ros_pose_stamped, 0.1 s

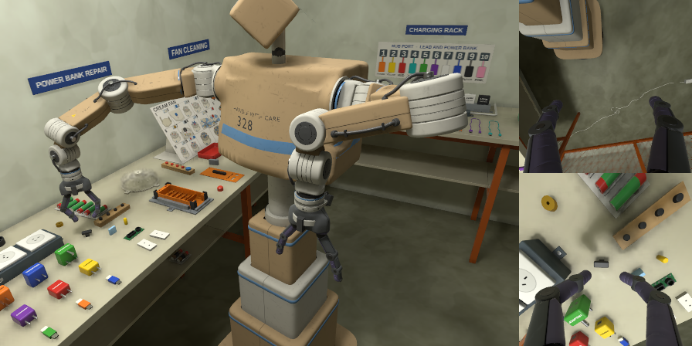R 428 -524 929, 0 0 -100, -86 52 0, 42, tips 0 -29 146, 0 29 147. L 314 277 1049, 1 0 -100, 0 100 0, 126, tips 0 75 146, 0 -74 147. Base. Camera 853 586 1587, -69 -56 -46, -61 79 -4
right_pose: {position: {x: 0.4277, y: -0.5236, z: 0.9287}, orientation: {x: -0.491, y: 0.871, z: 0.001, w: 0.000}}
right_gripper: {position: 0.0420}
right_thumb: {thumb_x: 0.0000, thumb_y: -0.0295, thumb_z: 0.1458}
right_index: {index_x: 0.0000, index_y: 0.0291, index_z: 0.1465}
left_pose: {position: {x: 0.3144, y: 0.2769, z: 1.0491}, orientation: {x: 0.001, y: 1.000, z: -0.001, w: 0.003}}
left_gripper: {position: 0.1261}
left_thumb: {thumb_x: 0.0000, thumb_y: 0.0746, thumb_z: 0.1460}
left_index: {index_x: 0.0000, index_y: -0.0740, index_z: 0.1466}
base: {forward: 0.0000, left: 0.0000, turn_left: 0.000}

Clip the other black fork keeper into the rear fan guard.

right_pose: {position: {x: 0.4295, y: -0.5241, z: 0.9233}, orientation: {x: -0.491, y: 0.871, z: 0.001, w: 0.000}}
right_gripper: {position: 0.0424}
right_thumb: {thumb_x: 0.0000, thumb_y: -0.0297, thumb_z: 0.1459}
right_index: {index_x: 0.0000, index_y: 0.0289, index_z: 0.1463}
left_pose: {position: {x: 0.3146, y: 0.2767, z: 1.0490}, orientation: {x: 0.001, y: 1.000, z: -0.001, w: 0.002}}
base: {forward: 0.0001, left: 0.0000, turn_left: 0.000}
